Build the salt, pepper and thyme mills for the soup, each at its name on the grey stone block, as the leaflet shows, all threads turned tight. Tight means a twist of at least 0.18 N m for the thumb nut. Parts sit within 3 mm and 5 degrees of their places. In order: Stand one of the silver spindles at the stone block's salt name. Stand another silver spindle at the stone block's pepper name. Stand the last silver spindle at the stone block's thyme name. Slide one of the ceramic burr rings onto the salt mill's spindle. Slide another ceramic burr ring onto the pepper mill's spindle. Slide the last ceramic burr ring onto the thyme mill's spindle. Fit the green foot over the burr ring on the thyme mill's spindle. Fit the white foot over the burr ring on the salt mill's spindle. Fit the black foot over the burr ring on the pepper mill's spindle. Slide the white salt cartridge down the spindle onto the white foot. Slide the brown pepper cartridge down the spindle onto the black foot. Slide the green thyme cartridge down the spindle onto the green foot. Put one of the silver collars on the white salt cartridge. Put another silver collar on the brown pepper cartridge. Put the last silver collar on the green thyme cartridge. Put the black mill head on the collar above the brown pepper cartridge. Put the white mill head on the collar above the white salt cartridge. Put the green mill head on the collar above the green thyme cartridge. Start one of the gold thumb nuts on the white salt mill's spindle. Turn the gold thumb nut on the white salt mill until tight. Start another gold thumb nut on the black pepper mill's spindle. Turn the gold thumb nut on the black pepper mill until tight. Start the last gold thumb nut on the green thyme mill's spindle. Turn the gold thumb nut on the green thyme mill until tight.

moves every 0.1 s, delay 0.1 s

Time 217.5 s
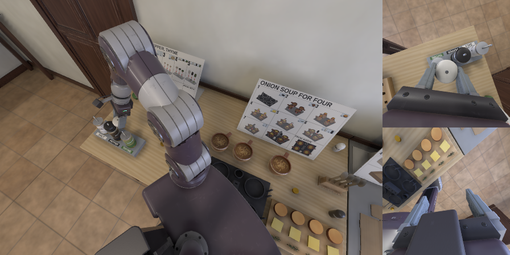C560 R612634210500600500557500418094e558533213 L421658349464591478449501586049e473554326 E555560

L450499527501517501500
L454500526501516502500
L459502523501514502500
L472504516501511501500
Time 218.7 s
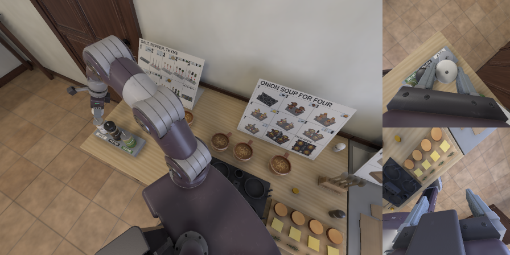C560 R612634210500600500557500418094e559533213 L395660364459591491479500598049e458565332 E555560

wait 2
L496499498
L489500496
L482500494
L478500494501500501500
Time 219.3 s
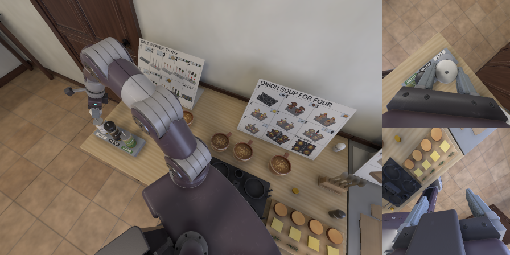C560 R612634210500600500557500418094e558533213 L391660364459591491479500598049e456566332 E555560

L484502496
L493503498
L499503499
L502504499
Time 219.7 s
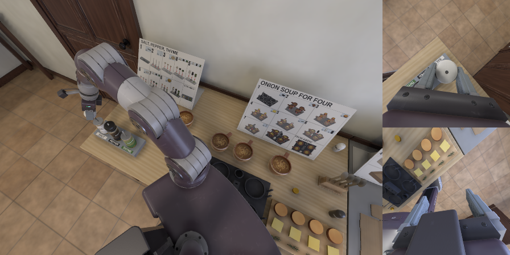C560 R612634210500600500557500418094e559533213 L386662362458591491479500598049e453569332 E555560

L502504499
L501503500
hold
hold
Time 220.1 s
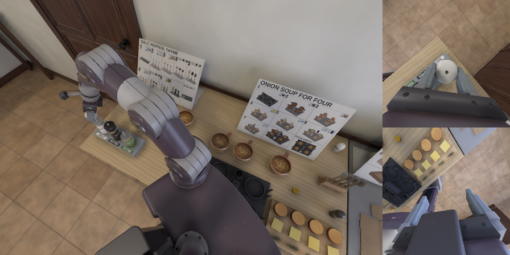C560 R612634210500600500557500418094e559533213 L386664362458591491479500598049e452570332 E555560

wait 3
L502499499
L502498499
L502498499
hold
